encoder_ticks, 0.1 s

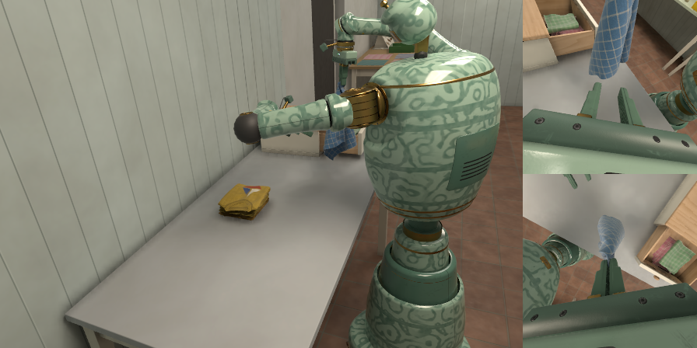R joints 119 18 -88 89 150 -114 32, 453 -26 1188, 1 9 -100, 98 -19 -1, 2. L joints 85 63 -89 107 147 -58 -53, 448 157 1025, 0 -82 -57, -100 0 -1, 29. Torso joints 343. Base. Camera -762 970 1558, 81 -40 -43, -48 -87 -9
3404,2250,1045,3063,3758,746,2416,2,3010,2767,1032,3270,3722,1393,1442,29,343,0,0,2048

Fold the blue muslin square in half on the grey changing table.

3419,2249,1027,3070,3752,765,2470,5,3006,2772,1031,3277,3715,1404,1443,29,343,0,0,2048
